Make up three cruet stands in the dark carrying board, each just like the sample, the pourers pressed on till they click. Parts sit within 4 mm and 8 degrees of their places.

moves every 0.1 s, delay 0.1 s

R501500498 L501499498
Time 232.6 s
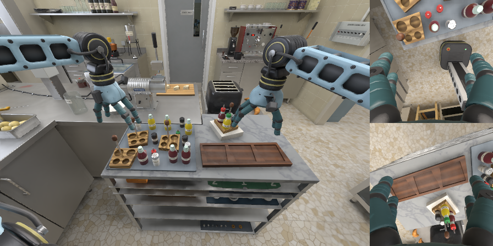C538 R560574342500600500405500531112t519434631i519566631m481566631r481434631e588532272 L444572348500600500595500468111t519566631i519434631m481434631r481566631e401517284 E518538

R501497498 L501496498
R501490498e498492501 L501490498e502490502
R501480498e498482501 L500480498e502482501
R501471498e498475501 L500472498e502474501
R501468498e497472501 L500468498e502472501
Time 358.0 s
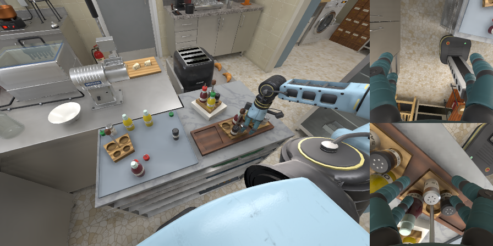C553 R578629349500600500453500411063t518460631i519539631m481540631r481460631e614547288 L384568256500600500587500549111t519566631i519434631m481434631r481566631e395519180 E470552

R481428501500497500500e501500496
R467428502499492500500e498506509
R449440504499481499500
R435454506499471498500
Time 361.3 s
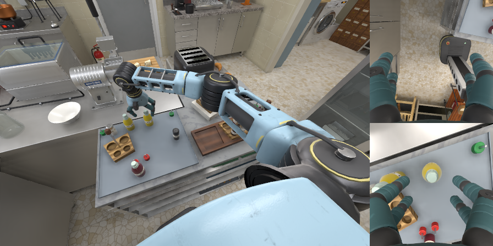C553 R453623364499598518600500504064t518460631i519540631m481540631r481460631e526567329 L385567256500600500587500549111t519566631i519434631m481434631r481566631e396519180 E470552

R502499500
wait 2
R502510500t500512500i500488500m500488500r500512500
R502521500
R502525499t500512500i500488500m500488500r500512500
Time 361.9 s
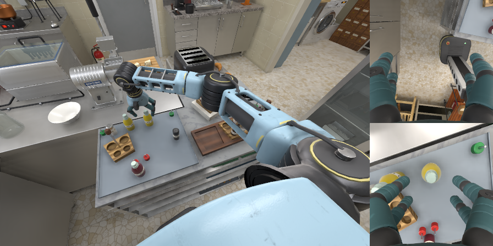C553 R453625364499598518600500504054t518465631i519535631m481536631r481464632e526568329 L385567256500600500587500549111t519566631i519434631m481434631r481566631e396519180 E470552

R502521499t500512500i500488500m500488500r500512500
R502512499t500512500i500488500m500488500r500513500
Rt500512500i500487500m500487500r500513500
Rt500504498i500494498m500494498r500506498
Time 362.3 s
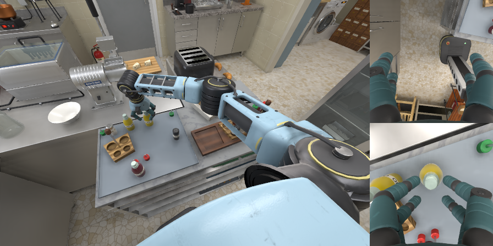C553 R453631364500598518600500504029t518478631i519523631m481524631r481476632e525570328 L385567256500600500587500549111t519566631i519434631m481434631r481566631e396519180 E470552

Rt500509496i500485494m500486494r500514494
Rt500516493i500475488m500477489r500523489
R502498500t500520491i500470485m500474486r500527486
R503489499i500471485m500482490r500519489
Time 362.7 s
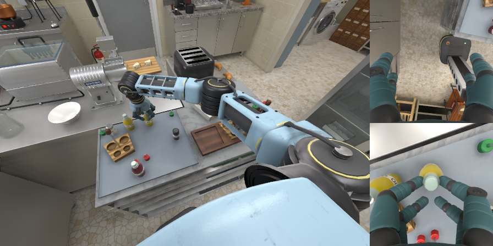C553 R453632364499598518600500504018t518483630i519517630m481509627r481491627e526570328 L385567256500600500587500549111t519566631i519434631m481434631r481566631e396519180 E470552

R508479499500503501500t500520491i500470485m500483491r500517491
R526472498500511501500
R545471498500521500500
R563478498499530500500
